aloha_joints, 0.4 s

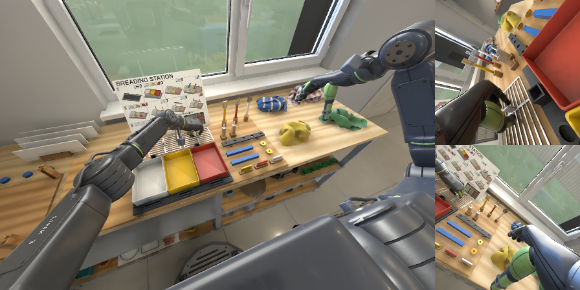R joints 4 74 37 114 79 -99 14, 373 -465 1093, 0 0 -100, 100 0 0, 96, tips 15 -12 123, 21 106 124, 4 106 125, -13 107 122, -28 104 102. L joints 71 -8 -76 28 96 -42 -70, 646 -118 837, 34 -6 -94, -9 99 -10, 12, tips 15 -28 125, 15 -66 126, 6 -43 74, -10 -41 65, -21 -39 60. Torso joints 404. Base. Camera 96 -31 1370, 62 -23 -75, -35 -94 0
[1.247, -0.143, -1.321, 0.488, 1.678, -0.739, -1.223, 0.12, 0.015, -0.028, 0.125, 0.015, -0.066, 0.126, 0.006, -0.043, 0.074, -0.010, -0.041, 0.065, -0.021, -0.039, 0.060, 0.078, 1.289, 0.646, 1.988, 1.376, -1.720, 0.241, 1.00, 0.015, -0.012, 0.123, 0.021, 0.106, 0.124, 0.004, 0.106, 0.125, -0.013, 0.107, 0.122, -0.028, 0.104, 0.102, 0.404, 0.000, 0.000, 0.000]

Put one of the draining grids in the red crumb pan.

[1.247, -0.142, -1.321, 0.489, 1.677, -0.739, -1.222, 0.02, 0.015, -0.034, 0.125, 0.015, -0.059, 0.126, 0.006, -0.043, 0.074, -0.010, -0.041, 0.066, -0.021, -0.039, 0.060, 0.079, 1.289, 0.645, 1.988, 1.376, -1.720, 0.241, 1.00, 0.015, -0.012, 0.123, 0.021, 0.106, 0.124, 0.004, 0.106, 0.125, -0.013, 0.107, 0.122, -0.028, 0.104, 0.102, 0.404, 0.000, 0.000, 0.000]
